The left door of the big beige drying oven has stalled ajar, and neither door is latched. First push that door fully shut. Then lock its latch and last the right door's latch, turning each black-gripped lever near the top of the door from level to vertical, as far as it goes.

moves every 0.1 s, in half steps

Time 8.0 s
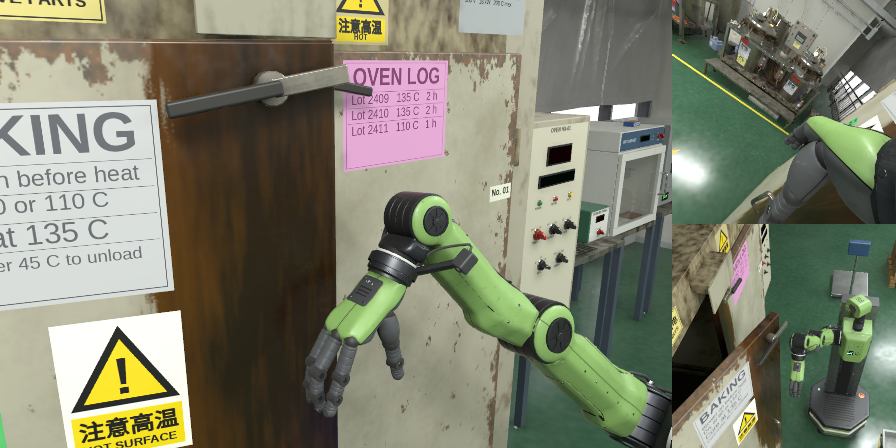C515 R512595404500600500423500437096t515488623i521606624m504606625r487607622e578594444

hold
R494496499501496506500
R486492497503492515500
R480488498506488523500
R476488495507486528500
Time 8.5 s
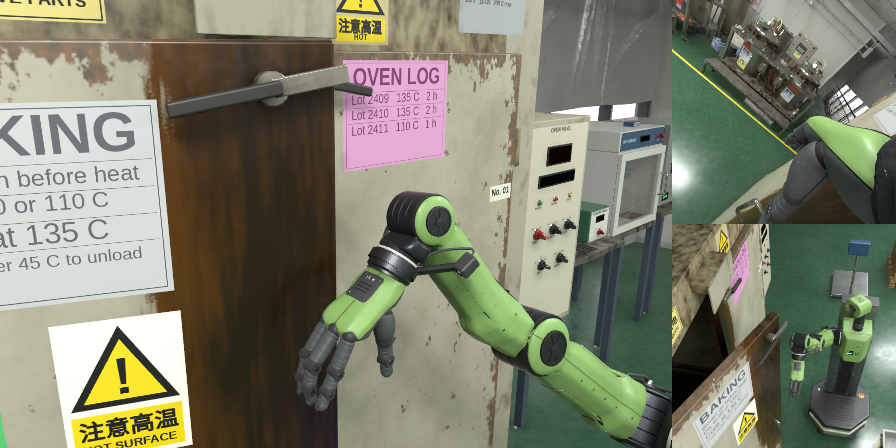C515 R508593404487599502428492431096t515488623i521606624m504606625r487607622e575598442

R474488497508484530500
R476486497508484532500
R478488500508486532500
R478490500510488532500
R476490499510488534500
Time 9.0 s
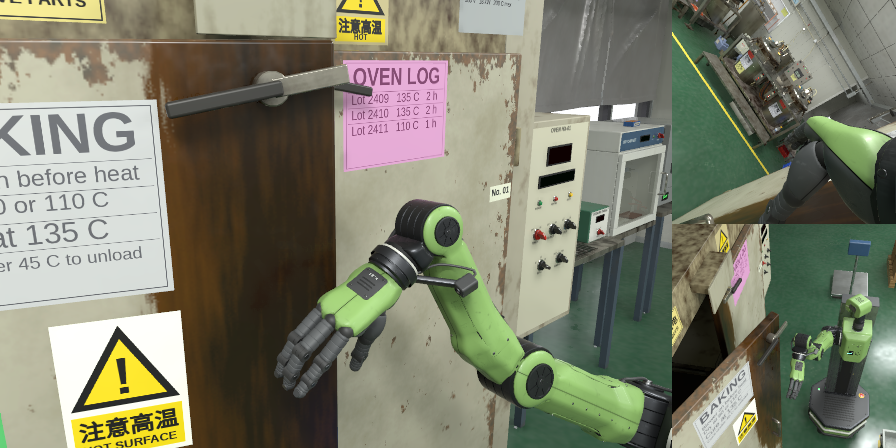C515 R500589404457590506443478421096t515488623i521606624m504606625r487607622e570608437

R476490499510490534500
R478490500510490534500
R477490502510492532500
R477490504512494533500
R477492504512494535500
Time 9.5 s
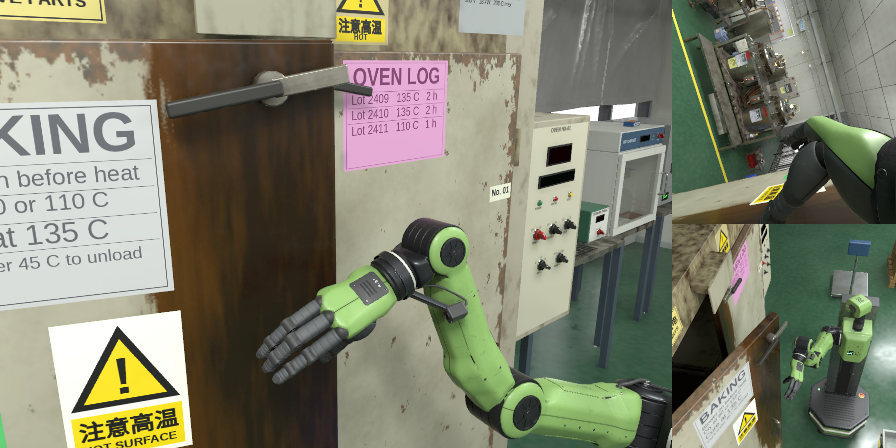C515 R493585404430571509458469415096t515488623i521606624m504606625r487607622e565619435

R479492504512496535500
R479492504512496535500
R476492508512498535500
R475492512512500535500
R473492521510504532500
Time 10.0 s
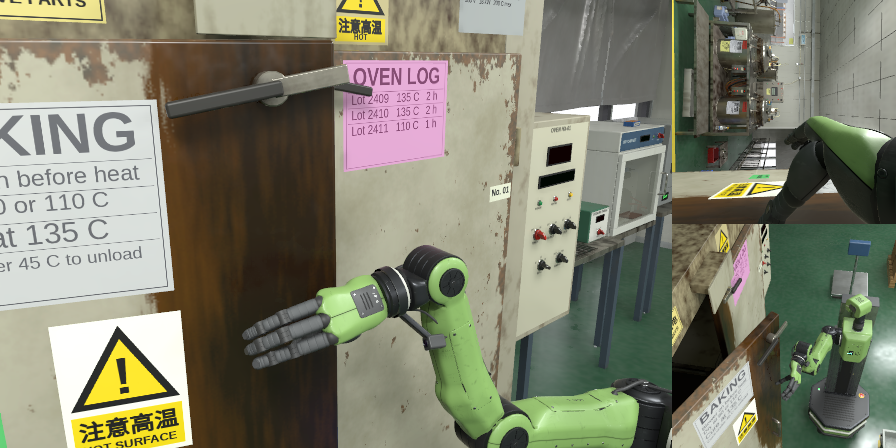C515 R486582406411544514470467411096t515488623i521606624m504606625r487607622e562631434

R471492533508506530500
R468490549505510527500
R462490568499514524500
R458490581494516519500t491494498
R457490587491516515500t489493497
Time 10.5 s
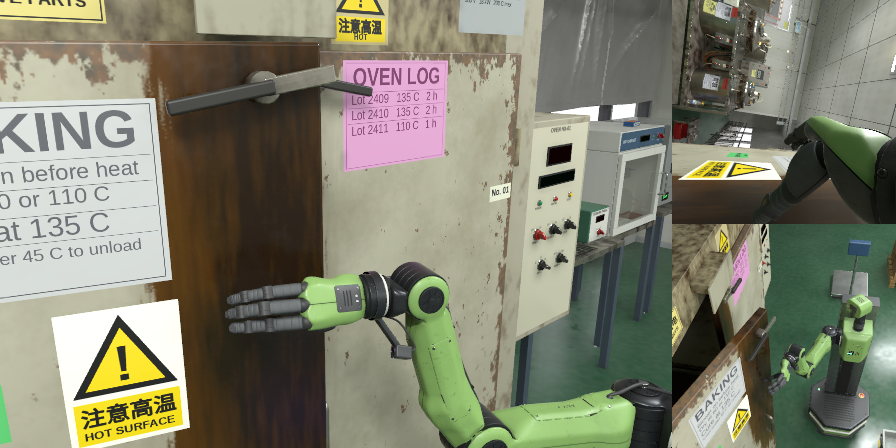C515 R477579422406524524468459415096t521491624i521606624m504606625r487607622e557640441

R459488584488514512500t488493497
R465486577484514509500t490494497
R466488571480512506500t497498499
R464490570481512504500t503502501
R459492574479510504500
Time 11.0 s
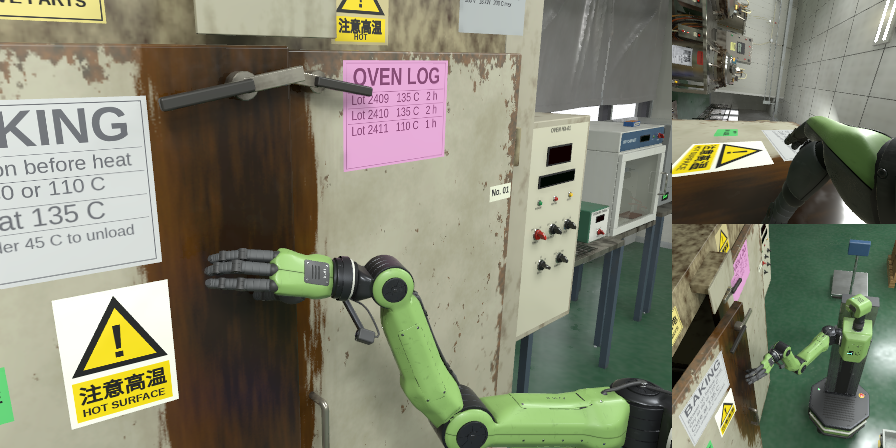C515 R466576443408523532461444427096t513487622i521606624m504606625r487607622e554640453

R460492572478510506500t503502501
R460492572480508506500
R455494573481508504500
R457496567481506504500
R461496556483504505500
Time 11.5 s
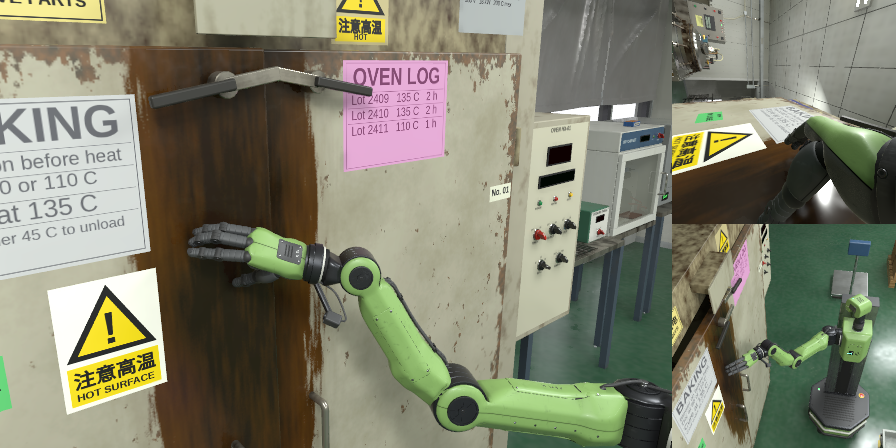C515 R455574462410525534458430443096t515488623i521606624m504606625r487607622e553636462

R472494541487504506500
R480494531491502504500
R483496523493502505500
R488498520495502503500
R491500515498502502500
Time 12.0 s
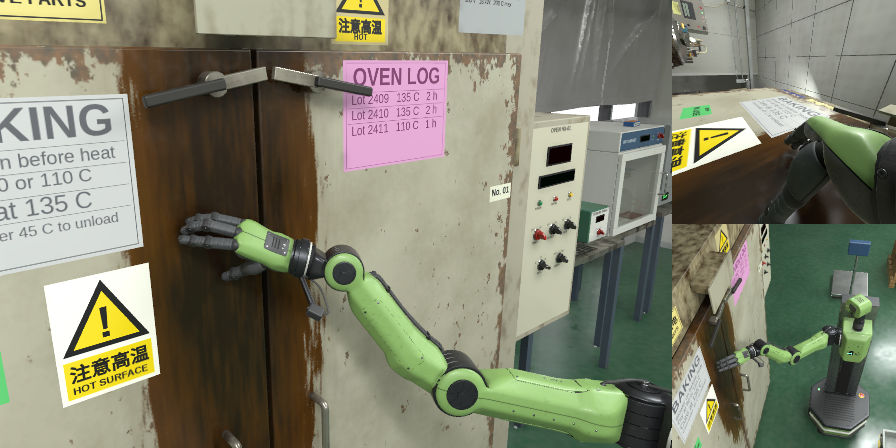C515 R451573469409525534460424449096t517488623i521606624m504606625r487607622e554631466

hold
hold
R493502503500500500500
Rt496499500
R495502495500498500500
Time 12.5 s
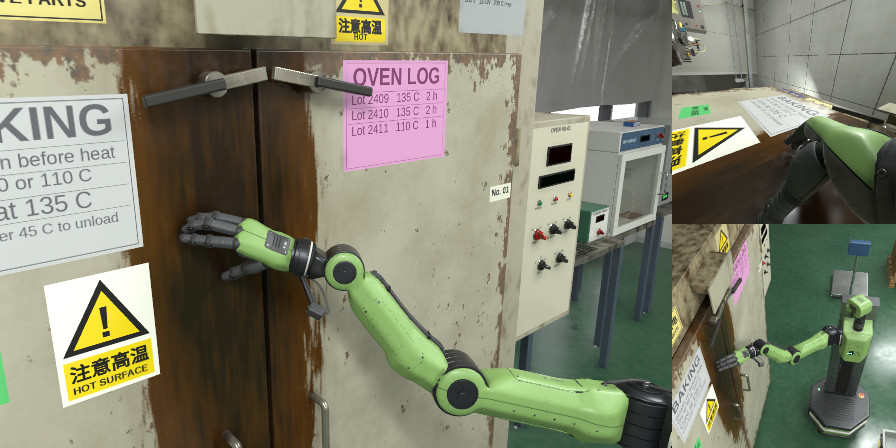C515 R451573469410525534460424450096t518488623i521606624m504606625r487607622e554631467

R497502483496496499500t495499499
R505500464492492500500
R515498444488490500500t499500500
R515498434484488497500t501500500
R510498439480486496500t502500500
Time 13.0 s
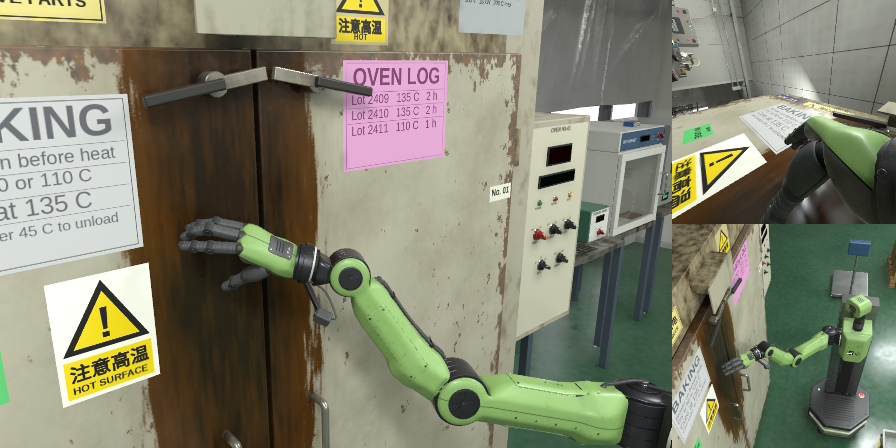C515 R453574458408530523462419455096t514488623i521606624m504606625r487607622e554633463

R505498452482488499500
R502500468486492499500
R500500480492494498500
hold
hold
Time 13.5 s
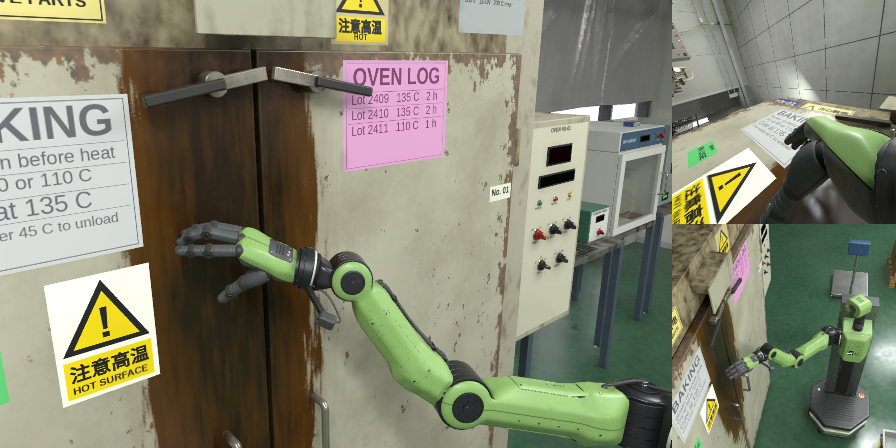C515 R453574451407533515463416461096t515488623i521606624m504606625r487607622e554633459

R502498500500500500500
hold
R500496500
R500490500e500490500
R500480500e500482500
R500472500e500474500
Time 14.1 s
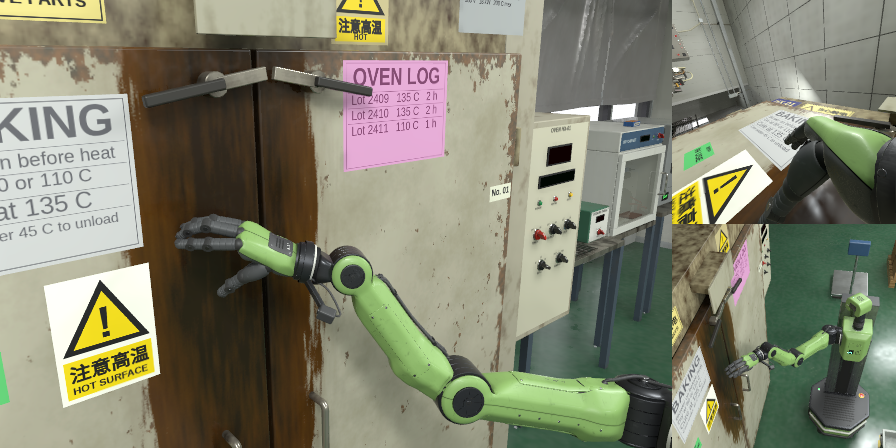C515 R453571451407533515463416461096t515488623i521606624m504606625r487607622e554630459

R502464500e500464500
R502454498e502454500
R500446498e502444498
R500450498e502448500
R500454498e500454500
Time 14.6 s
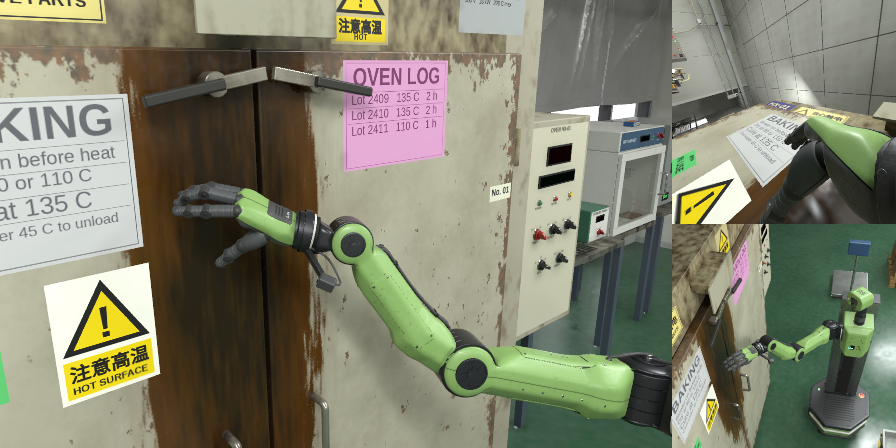C515 R454558451407533515463416460096t515488623i521606624m504606625r487607622e555618459

R500454500e500454500
R500454500e500456500
R500452500e500452500
R500452498e500454500
R500454498e500454500
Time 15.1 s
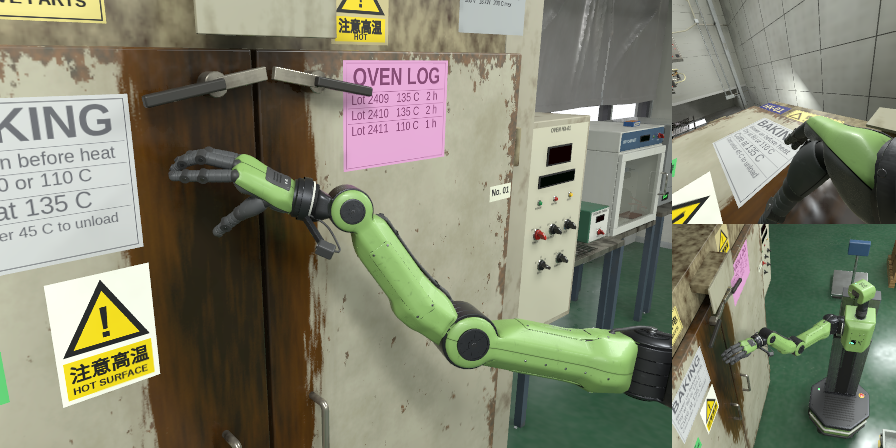C515 R453545451407533515464416460096t515488623i521606624m504606625r487607622e555605459

R500454498e500456500
R500454500e500456500
R502454500e500456500
R502456500e500458500
R500454498e500454500
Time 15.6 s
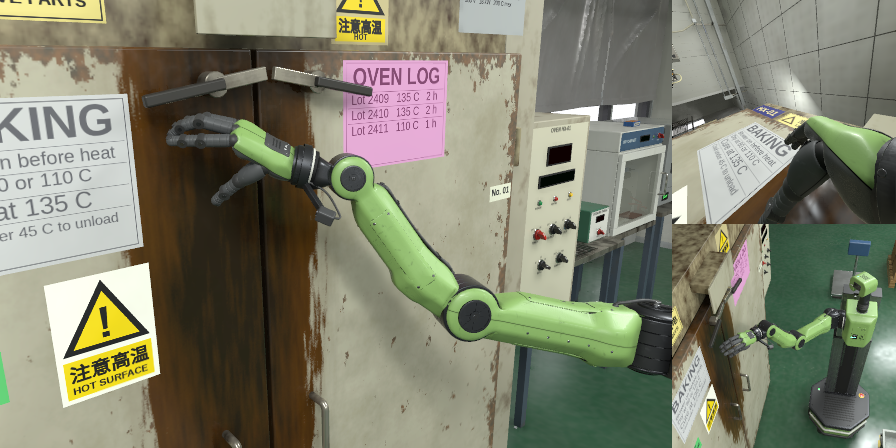C515 R454533451407533515463416460096t515488623i521606624m504606625r487607622e555593459

R500454498e500454500
R500454498e500456500
R500456500e500456500
R500454500e500454500
R500454500e500454500
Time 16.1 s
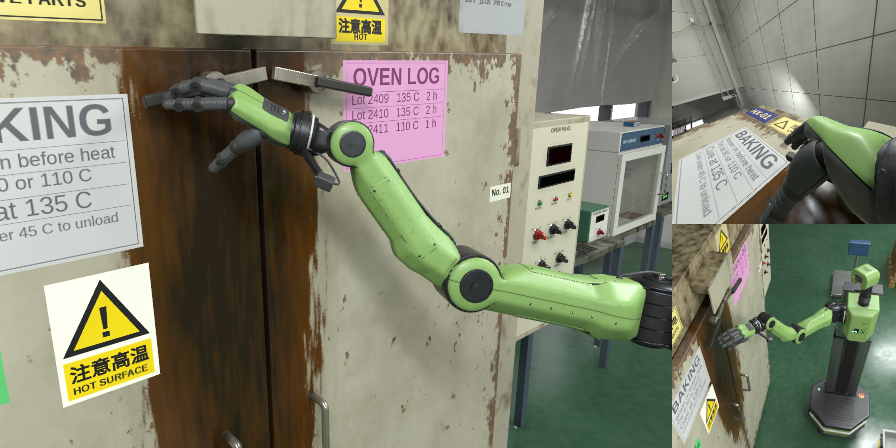C515 R453521451407533515463416460096t515488623i521606624m504606625r487607622e555580459

R500454498e500454500
R500458498e500460500
R500464498e498468502
R500476500e498478502
R500486500e500486500
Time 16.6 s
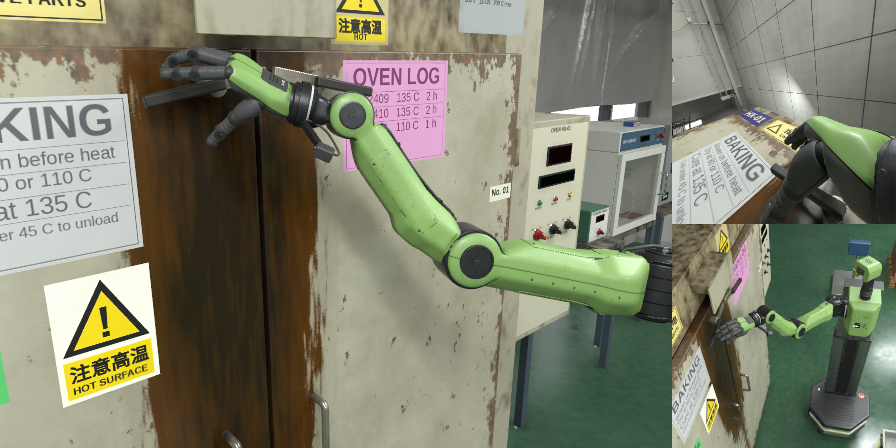C515 R453512451407533515463416461096t515488623i521606624m504606625r487607622e554571459

hold
hold
R500496502
R490496510497502504500
R479500523497504507500
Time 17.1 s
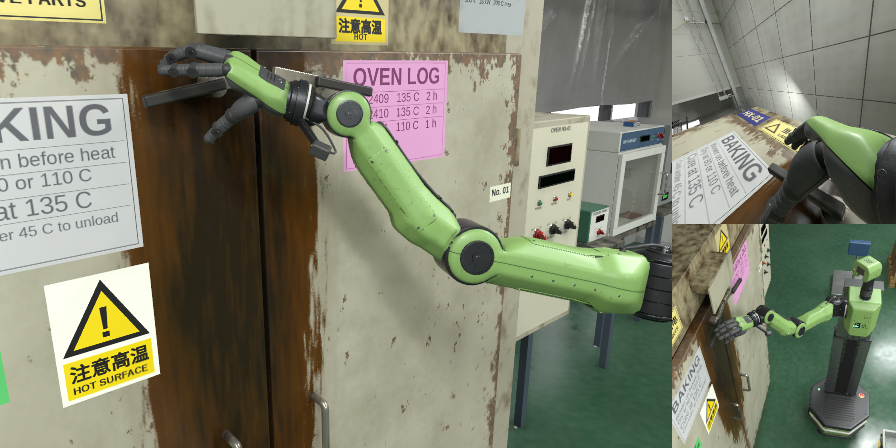C515 R452511453407532516465415462096t515488623i521606624m504606625r487607622e554569460

R469510535496506509500
R466520538496506509500
R474536530497506507500
R486550518499504506500
R501556515505506497500
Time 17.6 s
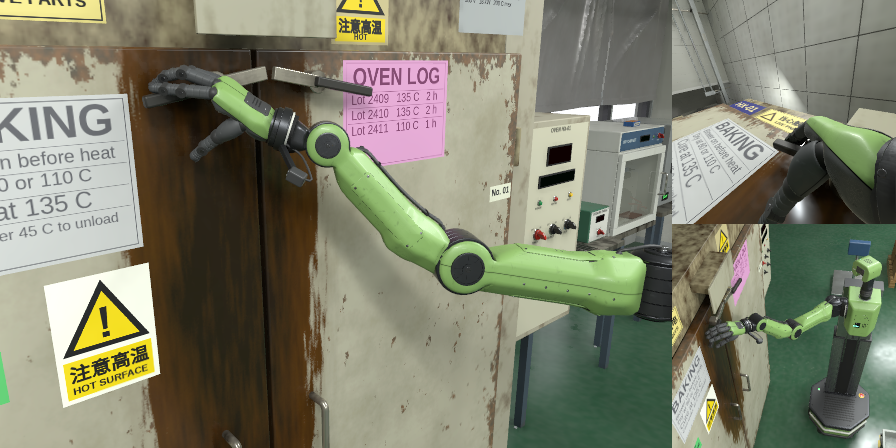C515 R446519460405526520469412466096t515488623i521609623m504606625r487607622e553575464

R509562516512508488500
R518560522518508481500i500496502
R525554529521510476500i500495502
R534548535523512476500i499495502
R539544540525512478500r500496502
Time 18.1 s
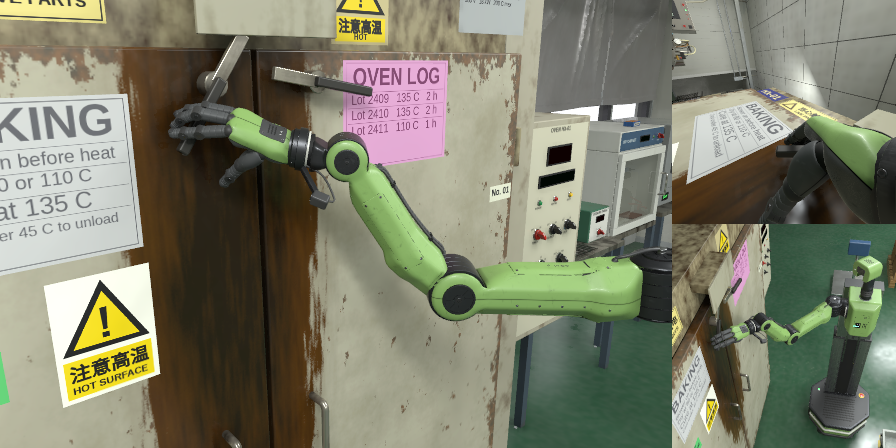C515 R453533466413536534451426453096t515488623i521604625m504606625r488612619e552588469

R541534541519512483500i499500500r500493503
R539524540514510489500i500502499r499492503
R530516534509508494500r499490503
R523510529505506495500r498490503
Rr498490503
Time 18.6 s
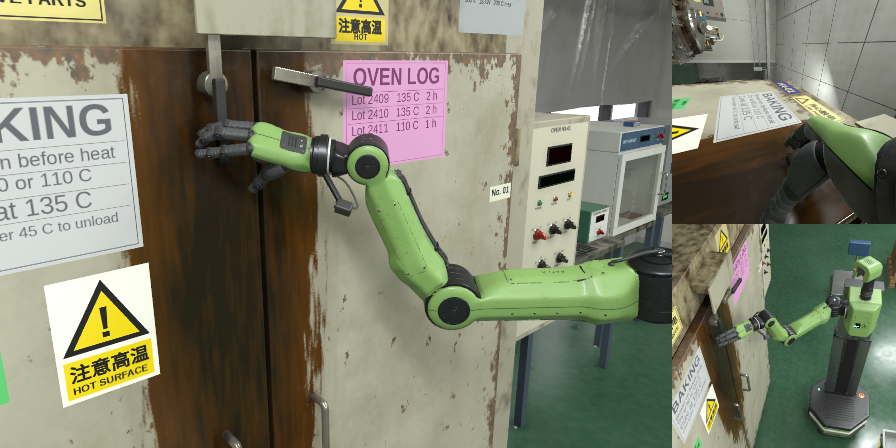C515 R461538472419537545442437448096t515488623i520602625m504606625r490611620e552594475

R507500516498502500500r497489504
Rr496489504
R505498517r496489504
R503498515r496487505
R497496504494498497500r496487505
R496494489493496493500r496486504
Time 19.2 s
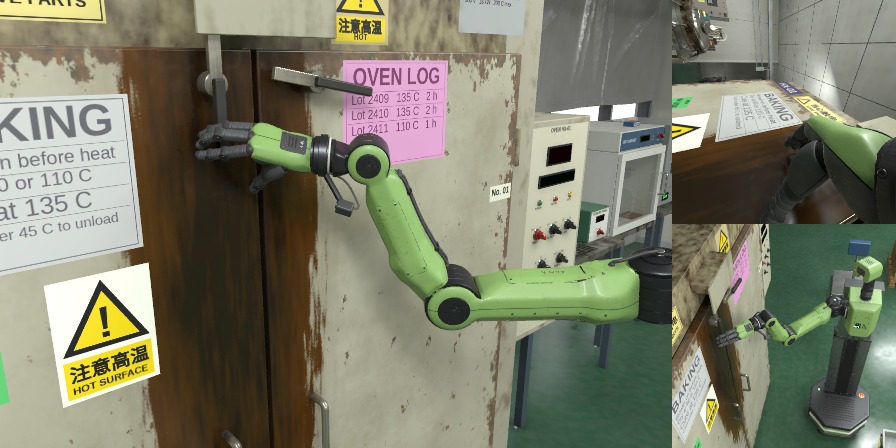C515 R461538471419538545442438447096t515488623i520602625m504606625r488607622e552594474

R515492472496494491500r496489503
R540488463498494491500
R567478480501498496500r499498500
R586472506504504501500r502507498
R593470536503510505500r502508498
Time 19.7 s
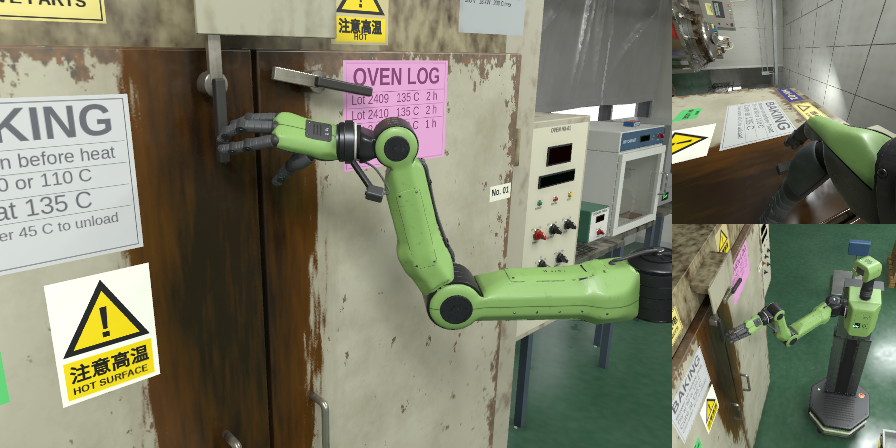C515 R474534467420542543440441445096t515488623i520602625m504606625r485599624e552593472

R589470556504512509500r502508498
R583468565506514509500
R581470565506516509500
R583468565506518511500
R583466565508518512500
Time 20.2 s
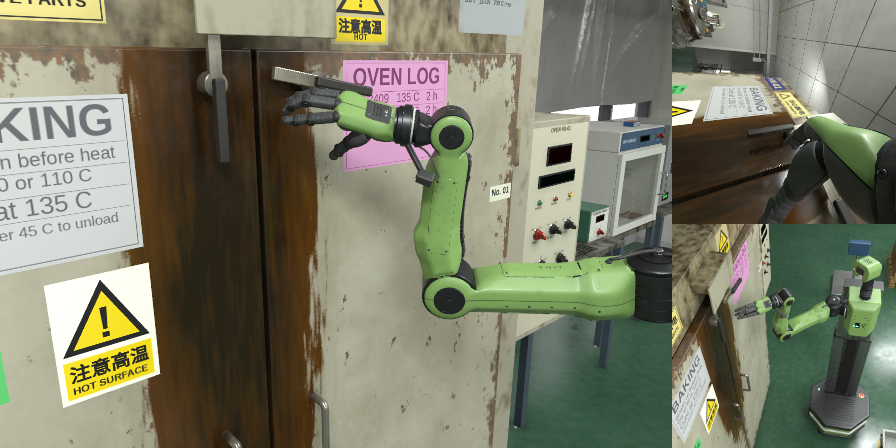C515 R496525483423531555439438450096t515488623i520602625m504606625r487607622e553593484

R581466567508518512500
R579466566506518511500
R577466564508518512500
R577466564508520512500
R571468565508520510500
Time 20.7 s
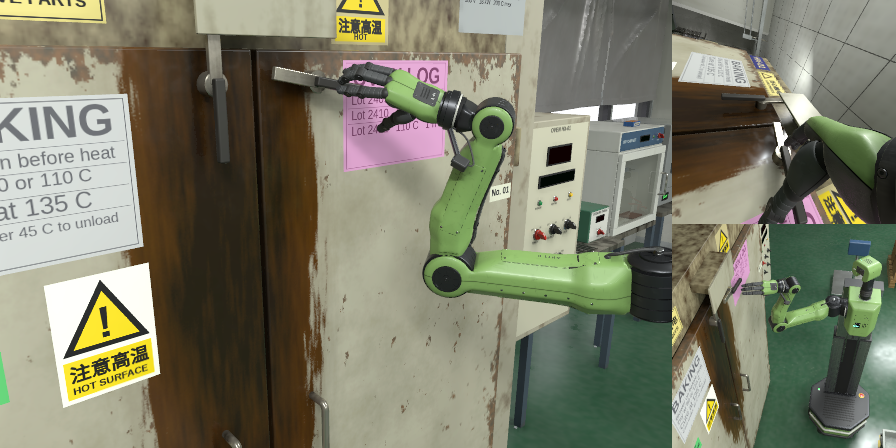C515 R518515501430518569439434455096t515488623i520602625m504606625r487607622e557589498

R563468565511520506500
R539474562512518500500
R513484561513518494500
R487498555515518487500
R475512544516516479500
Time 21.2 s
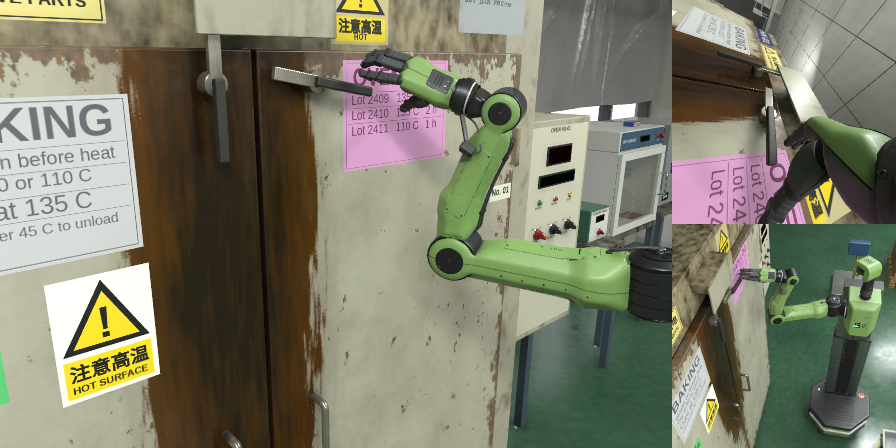C515 R526509518443510581431441459096t515488623i520602625m504606625r487607622e561585507

R483530527517516475500
R494546509516514470500
R497554495516512469500i502503499
R490554490518510469500i503503499
R477556481520506469500
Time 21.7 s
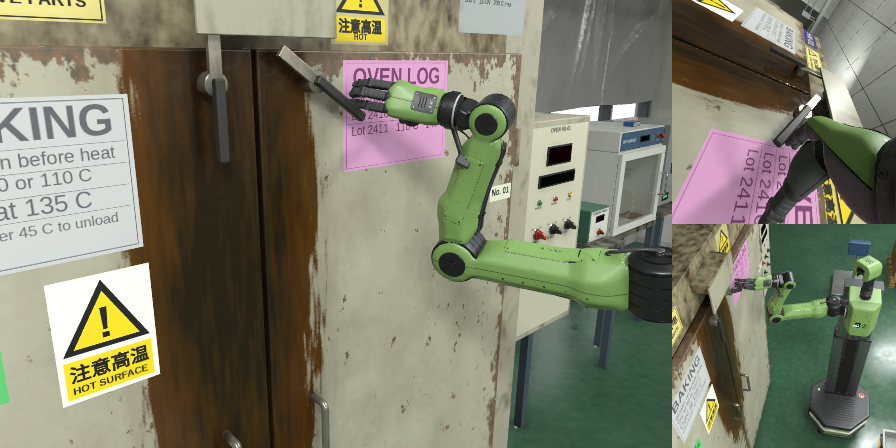C515 R524520521455509589414467460096t515488623i519604625m504606625r487607622e563588513

R465554473520502469500i504504499
R457544469517498475500
R455534467514494480500i503505498
R461522472511494488500i500501499
R469512480507494493500i499499500m502504499
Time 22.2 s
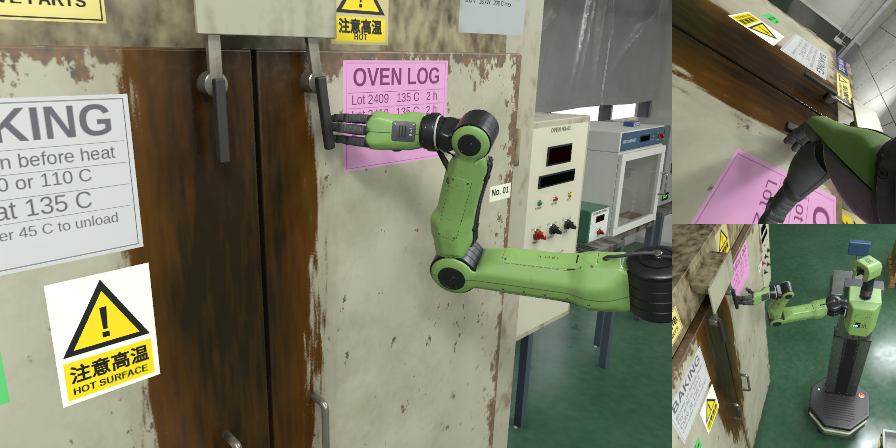C515 R515530514455504589411491455096t515488623i523605624m502603626r487607622e562593510

R482506488i499501500m503505499
R491502494i499503499
R494500497500500498500m502506498
Rm502506498
R494502497m502507498
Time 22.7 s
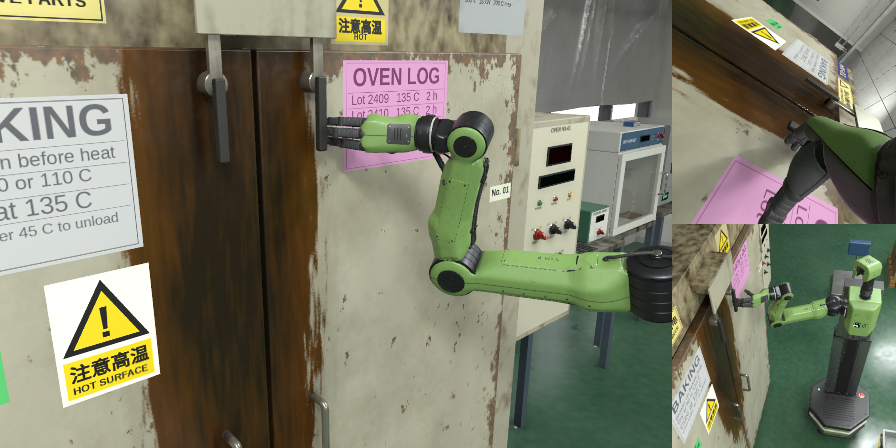C515 R513531513453503588412493454096t515488623i521606624m504603626r487607622e561594508

R496502497
R508502500500502500500m502508498
R523500498502504500500
R539500479507502507500
R555500458510496514500m499499500
